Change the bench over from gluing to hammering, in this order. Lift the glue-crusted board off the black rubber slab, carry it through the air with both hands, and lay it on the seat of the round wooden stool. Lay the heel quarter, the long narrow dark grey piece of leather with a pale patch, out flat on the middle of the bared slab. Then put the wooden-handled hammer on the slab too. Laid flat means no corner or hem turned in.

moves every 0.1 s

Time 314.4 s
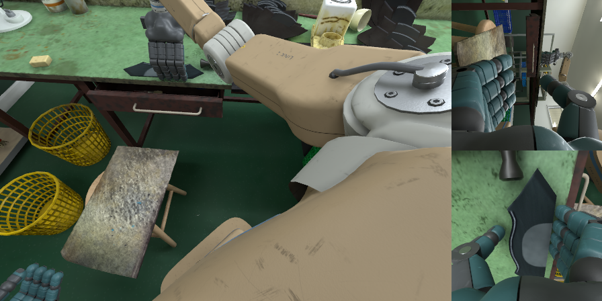C558 R453609413500600501492501400092t500442681i543561684m514561684r486561684l457561684e504562349 L367656240524497597499400497049t500539680i543464683m514464683r486464683l457464683e414608155

R502499503t500492500
hold
R502498499
L501498500
hold
R501500498
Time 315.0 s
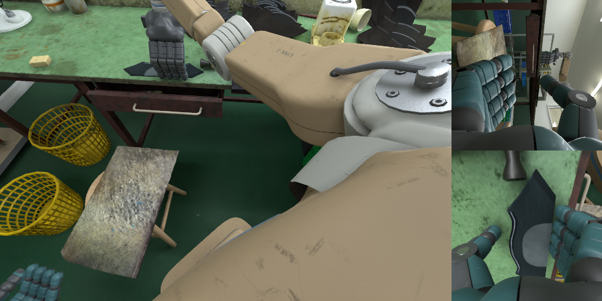C558 R453609413500600501492501400098t500437681i543561684m514561684r486561684l457561684e503560349 L367656240524497597499400497049t500539680i543464683m514464683r486464683l457464683e414608155

R501502498
R502504499
R502505499
hold
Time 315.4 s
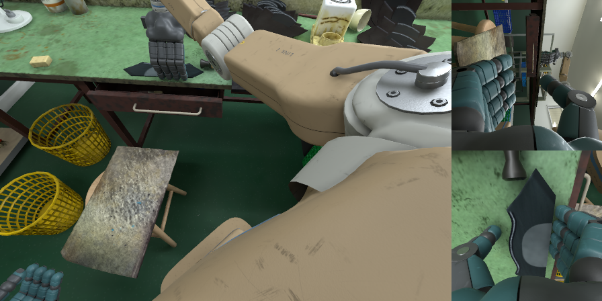C558 R453609414500600500492500400098t500436681i543561684m514561684r486561684l457561684e503559349 L367656240524497597499400497049t500539680i543464683m514464683r486464683l457464683e413608155

hold
R502504499
Ri500500499m500500499l500500499
Rr500500499
hold
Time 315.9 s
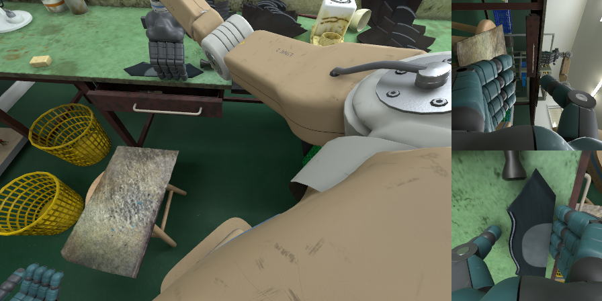C558 R453609414500600501492501400099t500437681i543561683m514561683r486561683l457561683e503560349 L367656240524497597499400497049t500539680i543464683m514464683r486464683l457464683e413608155

Rt500502500i500497500m500497500r500497500l500497500
Rt500505500i500494501m500494501r500494501l500494501
R502504499
Ri500494500m500494500r500494500l500494500
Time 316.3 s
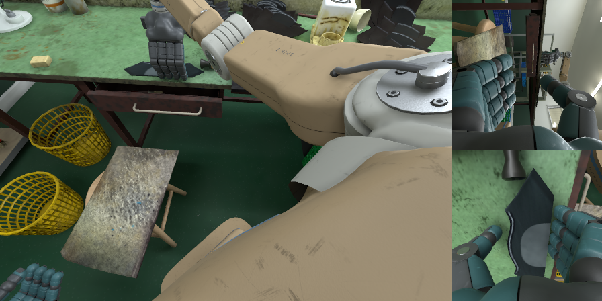C558 R452609414500600500492500400094t500438680i543558684m514558684r486558684l457558684e503560349 L367656240524497597499400497049t500539680i543464683m514464683r486464683l457464683e413608156

Rt500505500i500495500m500495500r500495500l500495500
Rt500505500i500495500m500495500r500495500l500495500
Rt500505500i500495500m500495500r500495500l500495500
Rt500505500i500495500m500495500r500495500l500495500
R503504499t500505500i500495500m500495500r500495500l500495500
Rt500505500i500495500m500495500r500495500l500495500
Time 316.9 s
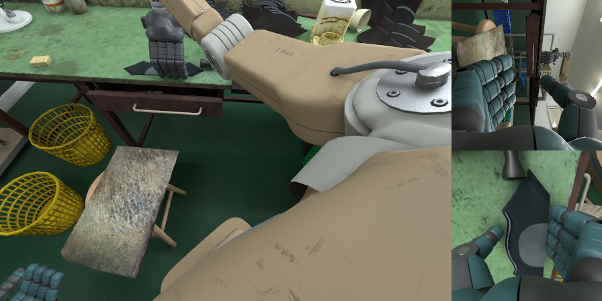C558 R452609414500600500492500400086t500441680i543553683m514553683r486553683l457553683e503559349 L367656240524497597499400497049t500539680i543464683m514464683r486464683l457464683e413608155

Rt500505500i500495500m500495500r500495500l500495500
Rt500505500i500495500m500495500r500495500l500495500
Rt500506500i500495500m500495500r500495500l500495500
Ri500495500m500495500r500495500l500495500
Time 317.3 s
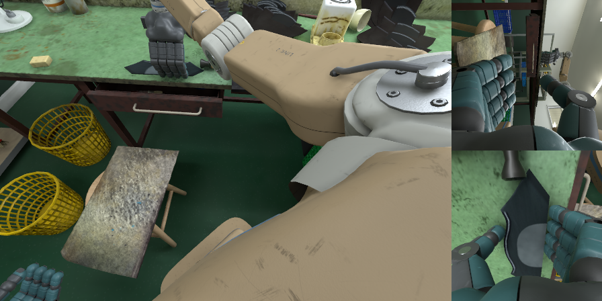C558 R452609414500600500492500400079t500444680i543550683m514550683r486550683l457550683e503560349 L367656240524497597499400497049t500539680i543464683m514464683r486464683l457464683e413608155

Rt500505500i500495500m500495500r500495500l500495500
Rt500505500i500495500m500495500r500495500l500495500
Rt500505500i500495500m500495500r500495500l500495500
R502504500i500495500m500495500r500495500l500495500
Rt500501500i500495500m500495500r500495500l500495500
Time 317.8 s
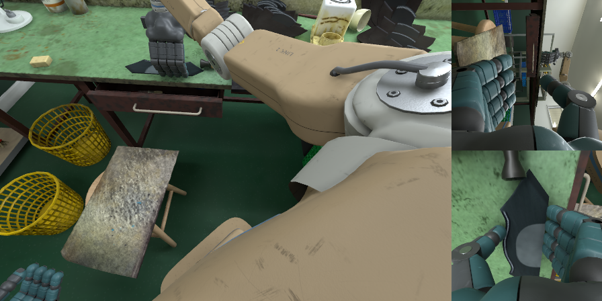C558 R452609414500600500492500400073t500447680i543545683m514545683r486545683l457545683e503559349 L367656240524497597499400497049t500539680i543464683m514464683r486464683l457464683e413608155

Ri500495500m500495500r500495500l500495500
Ri500495500m500495500r500495500l500495500
Ri500495500m500495500r500495500l500495500
R503503500i500495500m500495500r500495500l500495500
Rt500501500i500495500m500495500r500495500l500495500
R503504500i500495500m500495500r500495500l500495500
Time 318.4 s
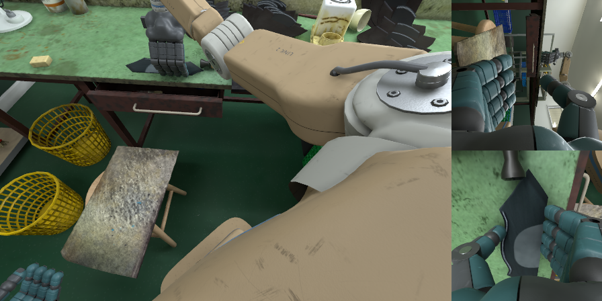C558 R452609414500600500491500400069t500446680i543542684m514542684r486542684l457542684e503559349 L367656240524497597499400497049t500539680i543464683m514464683r486464683l457464683e413608155

Ri500495500m500495500r500495500l500495500
Ri500495500m500495500r500495500l500495500
Ri500495500m500495500r500495500l500495500
Ri500494500m500494500r500494500l500494500
Rt500501501
Ri500494500m500494500r500494500l500494500
R502504501t500501500i500494499m500494499r500494499l500494499
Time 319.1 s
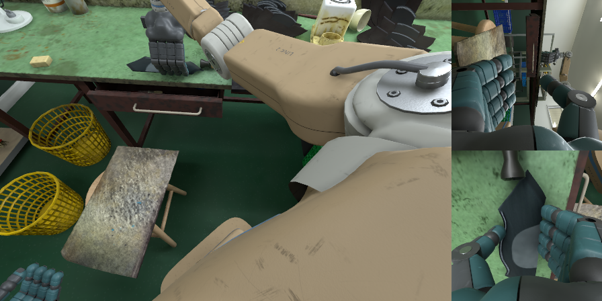C558 R452609414500600500491500400064t500445680i543535684m514535684r486535684l457535684e503559350 L367656240524497597499400497049t500539680i543464683m514464683r486464683l457464683e413608156

Ri500494499m500494499r500494499l500494499
R503504500t500501500i500494500m500494500r500494500l500494500
R503503500501500501500
R503504500i500495500m500495500r500495500l500495500
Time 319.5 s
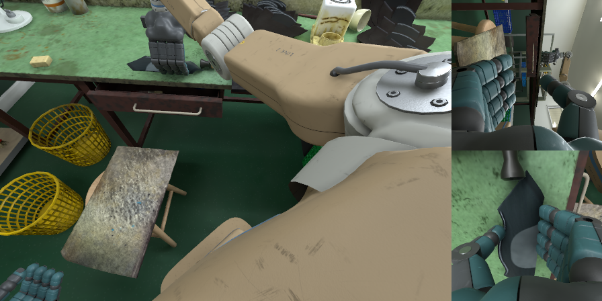C558 R452609413500600500491500400061t500445680i543532684m514532684r486532684l457532684e503560349 L367656240524497597499400497049t500539680i543464683m514464683r486464683l457464683e413608156

Rt500501500i500499499m500493499r500493499l500493499
hold
Rt500501500m500493499r500493499l500493499
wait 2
Rt500501500
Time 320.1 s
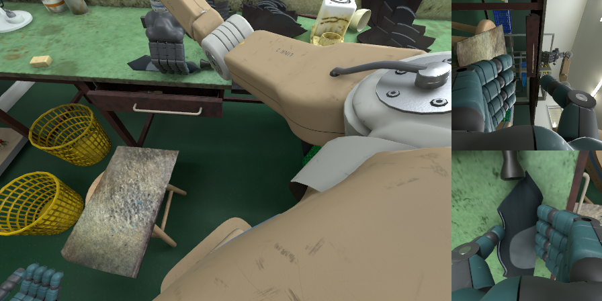C558 R452609413500600500491500400059t500444680i543528684m514528684r486528684l457528684e503560349 L367656240524497597499400497049t500539680i543464683m514464683r486464683l457464683e413608156

Ri500502500
hold
Rt500502500i500499500m500499500r500499500l500499500
Rt500507500i500497499m500497499r500497499l500497499
Rt500511500i500495499m500495499r500495499l500495499
R503503500t500512499
R503503500t500512499i500495499m500495499r500495499l500495499
Rt500511499i500494499m500494499r500494499l500494499
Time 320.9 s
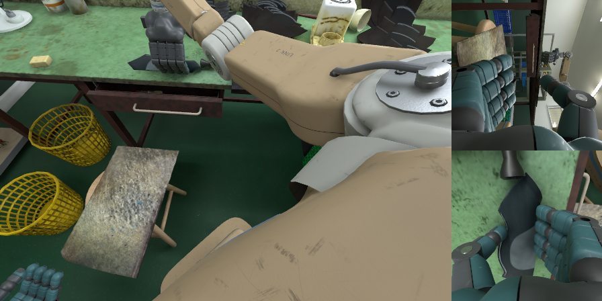C558 R453609413500600500491500400051t500450680i543526683m514526683r486526683l457526683e503560349 L367656240524497597499400497049t500539680i543464683m514464683r486464683l457464683e413608155

R502504500t500510499i500493499m500493499r500493499l500493499
Rt500509499i500493499m500493499r500493499l500493499
Rt500509499i500494499m500494499r500494499l500494499
Ri500494499m500494499r500494499l500494499
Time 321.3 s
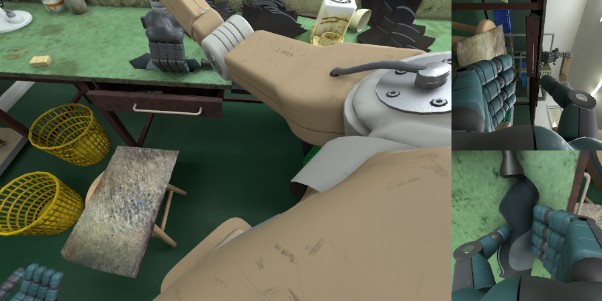C558 R452609414500600500491500400040t500455680i543521683m514521683r486521683l457521683e503560349 L367656240524497597499400497049t500539680i543464683m514464683r486464683l457464683e414608155

Rt500508499
Rt500508499i500495499m500495499r500495499l500495499
Rt500508499i500495500m500495500r500495500l500495500
Rt500508499
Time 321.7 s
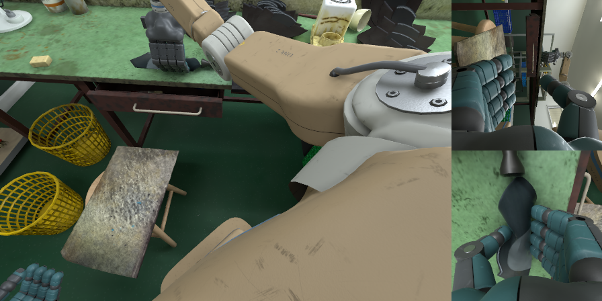C558 R452609414500600501491501400035t500457679i543518682m514518682r486518682l457518682e503560349 L367656240524497597499400497049t500539680i543464683m514464683r486464683l457464683e414608155

Rt500508499i500496500m500496500r500496500l500496500
Rt500508499i500495499m500495499r500495499l500495499
Rt500508499
Rt500508499i500495499m500495499r500495499l500495499
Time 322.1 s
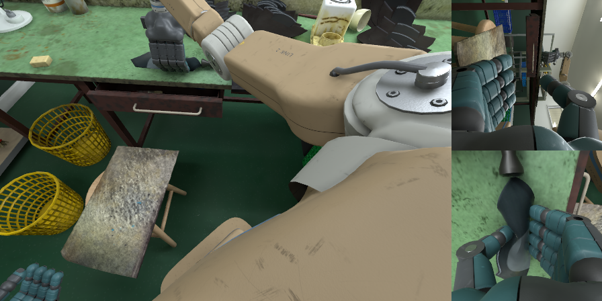C558 R452609414500600500491500400028t500461679i543515683m514515683r486515683l457515683e503560349 L367656240524497597499400497049t500539680i543464683m514464683r486464683l457464683e413608155

Ri500495499m500495499r500495499l500495499
hold
Rt500508499
Ri500496500m500496500r500496500l500496500
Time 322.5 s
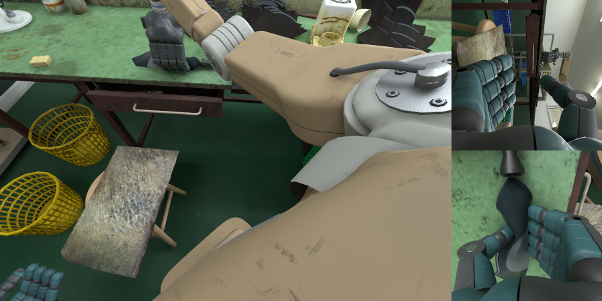C558 R452609414500600501491501400024t500462679i543513682m514513682r486513682l457513682e503560349 L367656240524497597499400497049t500539680i543464683m514464683r486464683l457464683e413608155

hold
Ri500496499m500496499r500496499l500496499
Rt500508499i500496499m500496499r500496499l500496499
R503503500i500496499m500496499r500496499l500496499
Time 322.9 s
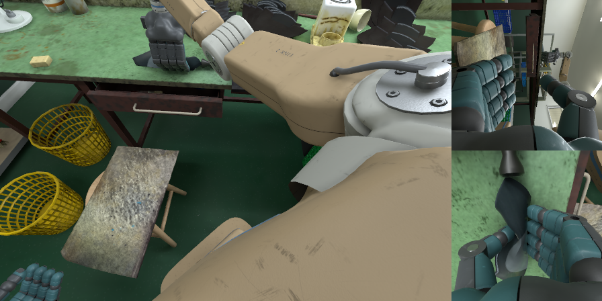C558 R452609414500600501491501400021t500464679i543511683m514511683r486511683l457511683e503560349 L367656240524497597499400497049t500539680i543464683m514464683r486464683l457464683e414608155

R503498500i500496499m500496499r500496499l500496499e498494499 L501493500e498497504
R503490499i500496499m500496499r500496499l500496499e498483498 L501485500e498489504
R502479499t500507498i500496499m500496499r500496499l500496499e497472497 L501477500e498482504
R502471498e495466497 L501473499e499479502
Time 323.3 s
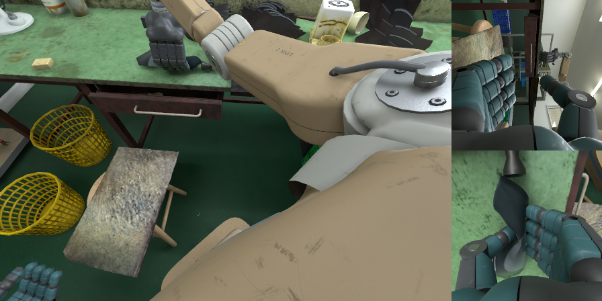C558 R452609414499600501491501400016t500466679i543509682m514509682r486509682l457509682e503559349 L366655241525496597499400497049t500539680i543464683m514464683r486464683l457464683e413608155

R502472498t500507498e494465497 L501473499e499479501
R502477498i500497499m500497499r500497499l500497499e494466497 L501477500e499481504
R502480498e494467496 L501479500e498482506
R502481499e494467496 L501479500e498482507
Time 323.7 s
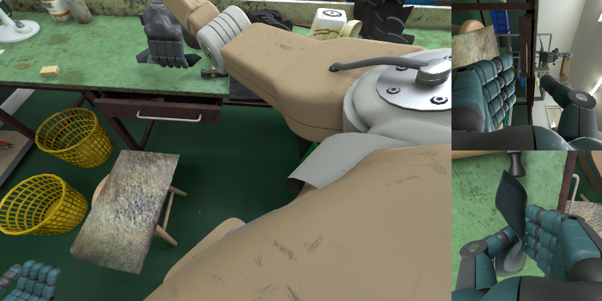C558 R451608416499600501491501400015t500467679i543508682m514508682r486508682l457508682e501555350 L365654242524497597499400497049t500539680i543464683m514464683r486464683l457464683e412607156

R502484499e493468496 L502483500e497483510
Re494476496 L502491500e497488512
hold
hold
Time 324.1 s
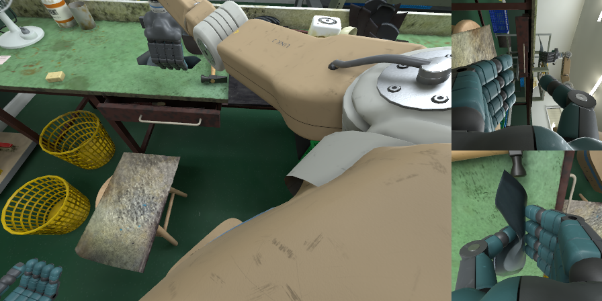C558 R450611417499600501491501400014t500467679i543508682m514508682r486508682l457508682e499554350 L364657243524497597499400497049t500539680i543464683m514464683r486464683l457464683e411609159

R502498498
hold
L501497499
hold
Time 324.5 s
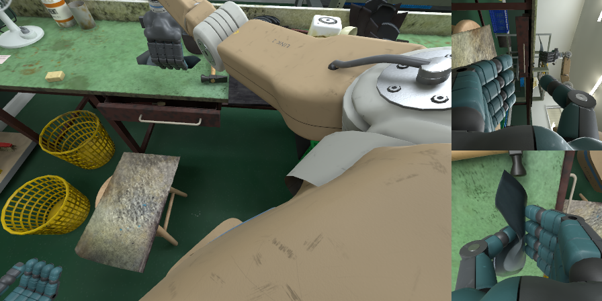C558 R450610417499600501491501400014t500467679i543508682m514508682r486508682l457508682e499554350 L364656243524497597499400497049t500539680i543464683m514464683r486464683l457464683e411609159

hold
R509498500t500506499
R518497503498501501500i500498500m500498500r500498500l500498500
R528497506497501502500
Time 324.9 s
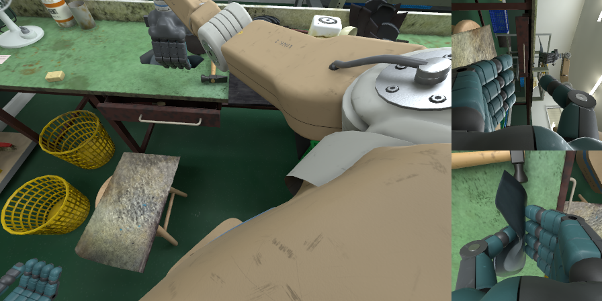C558 R454610418499600499491499400014t500468679i543508683m514508683r486508683l457508683e502555351 L364656243524497597499400497049t500539680i543464683m514464683r486464683l457464683e412609159

R536497508497501502500
R545498509497501503500i500497499m500497499r500497499l500497499
R551497509497501504500
R555499508498500504500
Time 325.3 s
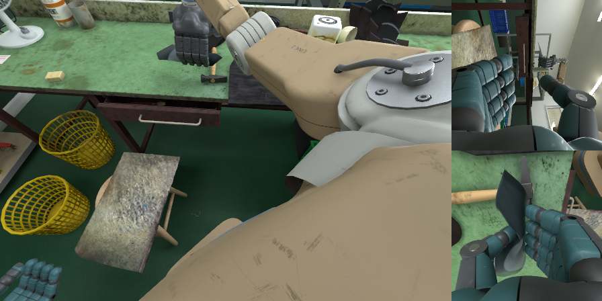C558 R473610423494600495490495401014t500468679i543508683m514508683r486508683l457508683e516561355 L364656243524497597499400497049t500539680i543464683m514464683r486464683l457464683e411609159

R556500508499500504500i500497499m500497499r500497499l500497499
R556501506500499503500
R556501504500498503500
R556501502500498502500
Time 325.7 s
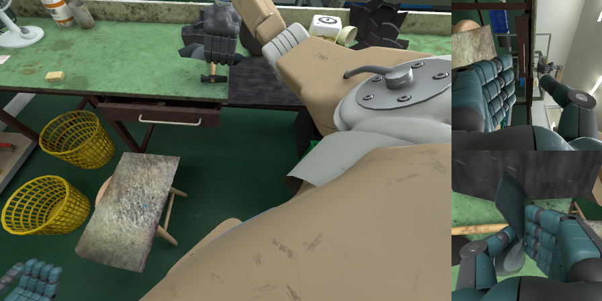C558 R494610425490599495492495400013t500468679i543507683m514507683r486507683l457507683e538567357 L364656243525497597499400497049t500539680i543464683m514464683r486464683l457464683e411609159

R556501501501498501500
R556501499502498501500
R556501497502498500500
R555501495501498499500
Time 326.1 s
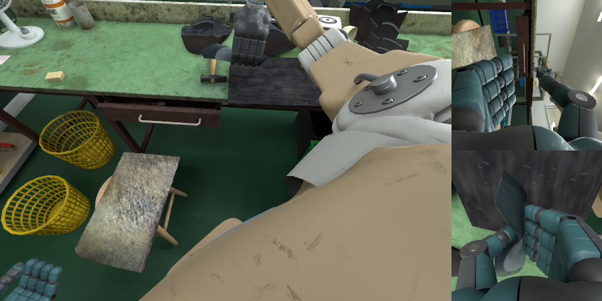C558 R521611425489599498496498400013t500468679i543507683m514507683r486507683l457507683e560568354 L364656243525497597499400497049t500539680i543464683m514464683r486464683l457464683e410609159

R554500494501498498500
R554499493501498498500
R554498491501498497500
R555497490501498496500
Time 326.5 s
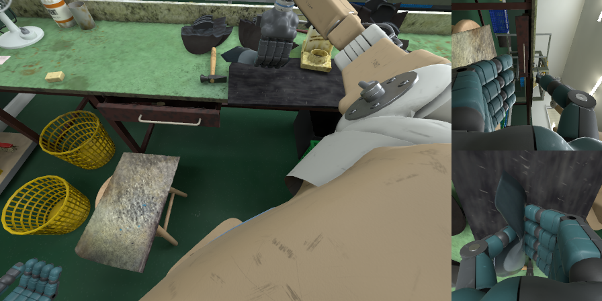C558 R545612422493600499499499400013t500468679i543507683m514507683r486507683l457507683e580564349 L363656243525497597499400497049t500539680i543464683m514464683r486464683l457464683e410609159

R554497488500498495500
R553498487500499495500
R553500487500499495500
R549505489500501496500
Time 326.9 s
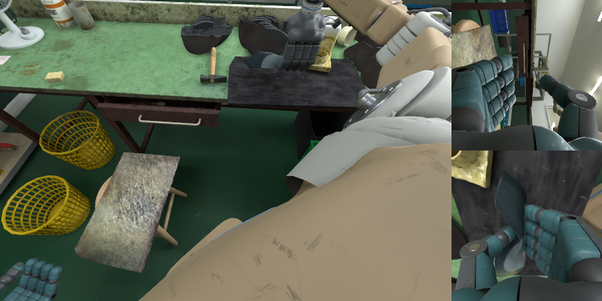C558 R568612417501600500501500400013t500468679i543507683m514507683r486507683l457507683e596555342 L363656243524497597499400497049t500539680i543464683m514464683r486464683l457464683e410609160

R542512491501504498500
R528518494502505500500
R515521497501505502500
R505519499501504501500
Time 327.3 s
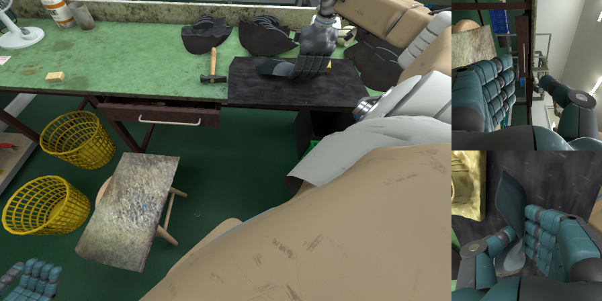C558 R578621416499600501494501400013t500468679i543507683m514507683r486507683l457507683e603552336 L363656243524497597499400497049t500539680i543464683m514464683r486464683l457464683e410609160

R501514499
R500506498
hold
hold
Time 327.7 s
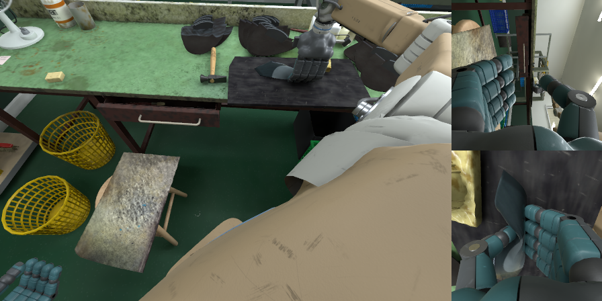C558 R578624416500600502493502400013t500468679i543507683m514507683r486507683l457507683e603555336 L363656243524497597499400497049t500539680i543464683m514464683r486464683l457464683e410609160

hold
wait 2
R498497498
R497497498
hold
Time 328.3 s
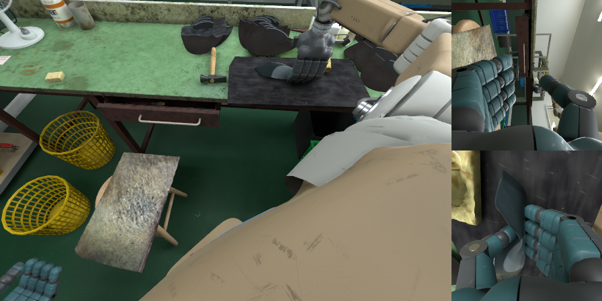C558 R577624416500600502493502400013t500468679i543507683m514507683r486507683l457507683e603555336 L363656243524497597499400497049t500539680i543464683m514464683r486464683l457464683e410609160

hold
hold
R500498500t500504500i500499500m500499500r500499500l500499500
R500498501t500496501i500515502m500515502r500515502l500515502
R500497501t500484501i500531502m500531502r500531502l500531502
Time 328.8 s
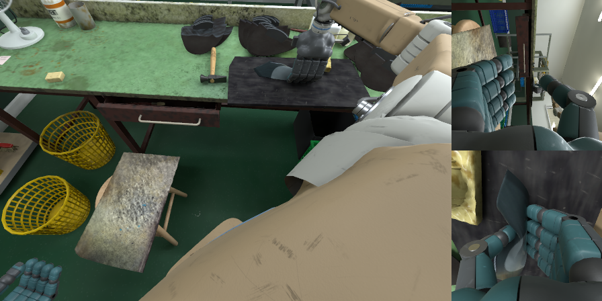C558 R577624417500600502493502400025t500464680i543515684m514515684r486515684l457515684e602555336 L363656243524497597499400497049t500539680i543464683m514464683r486464683l457464683e410609160

R501497501t500480500i500535500m500535500r500535500l500535500
R501498502t500482500i500527498m500527498r500527498l500527498
R500498502t500486500i500524497m500524497r500523497l500523497
R500498502t500494500i500511499m500511499r500511499l500511499
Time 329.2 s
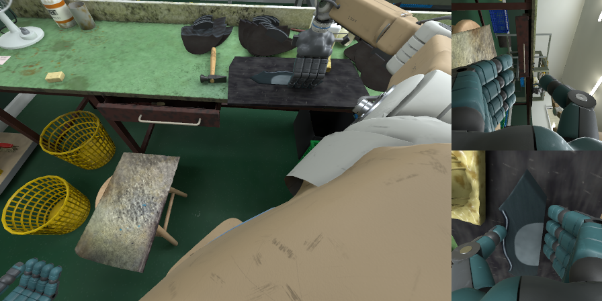C558 R577624418500600502493502400080t500445680i543551683m514551683r486551683l457551683e601556337 L363656243524497597499400497049t500539680i543464683m514464683r486464683l457464683e410609160

R500498501t500498500i500504500m500504500r500504500l500504500
R500498501t500501500
R500498501i500498500m500498500r500498500l500498500
R500498501i500499500m500499500r500499500l500499500
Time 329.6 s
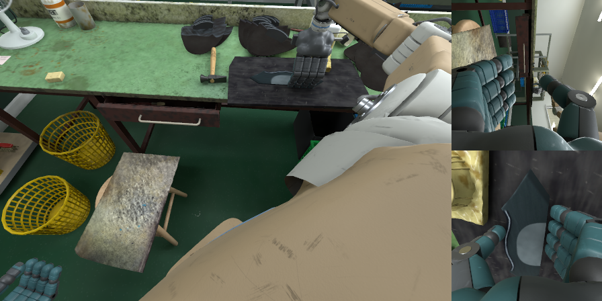C558 R578624419500600502493502400081t500445680i543552683m514552683r486552683l457552683e600557338 L363656243524497597499400497049t500539680i543464683m514464683r486464683l457464683e410609160

R500498501
R501497502
R501497501
R500498500
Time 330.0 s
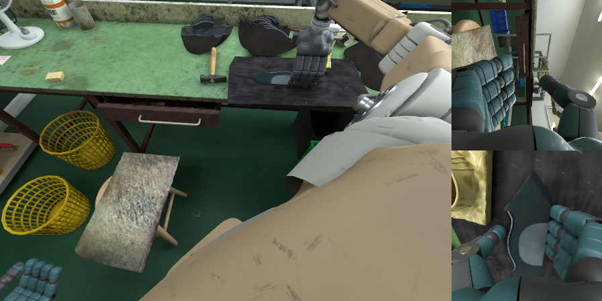C558 R578624420500600502493502400081t500445680i543552683m514552683r486552683l457552683e599558339 L363656243524497597499400497049t500539680i543464683m514464683r486464683l457464683e410609160

hold
hold
hold
R501495494
R502493488
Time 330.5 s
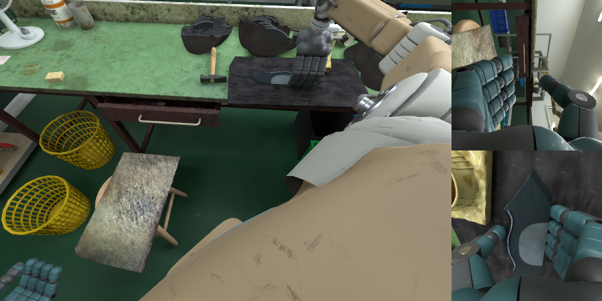C558 R578624420500600502493502400081t500445680i543552683m514552683r486552683l457552683e599557338 L363656243524497597499400497049t500539680i543464683m514464683r486464683l457464683e410609159

R508492484
R514493483
R524495485500500501500
R531497488
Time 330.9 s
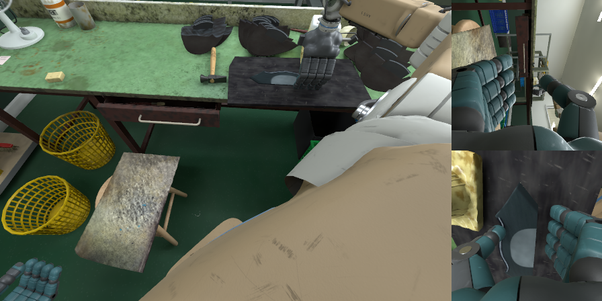C558 R582622415500600502493502400081t500445680i543552683m514552683r486552683l457552683e607548333 L363656243524497597499400497049t500539680i543464683m514464683r486464683l457464683e410609160

R536498490
R536498490
R532498491
R527498493
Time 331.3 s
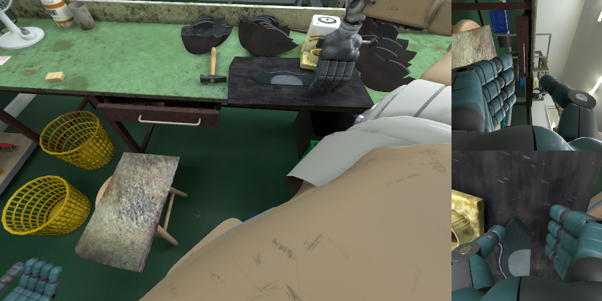C558 R597622411499600502493502400081t500445680i543552683m514552683r486552683l457552683e611538329 L363656243524497597500400497049t500539680i543464683m514464683r486464683l457464683e410609160

R519498498
R512499504
R505500509
R501499512
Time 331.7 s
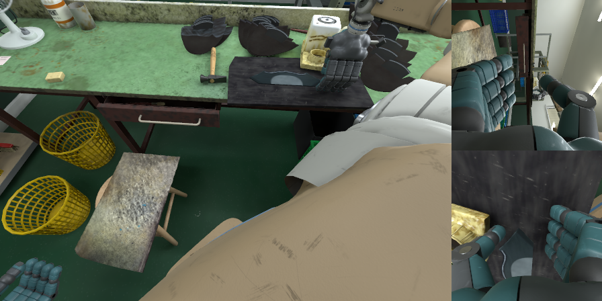C558 R604623413499600502493502400081t500445680i543552683m514552683r486552683l457552683e611541330 L363656243524497597499400497049t500539680i543464683m514464683r486464683l457464683e409609160

R500498513
R500498514
R500498514t500499500
R500499514t500498500
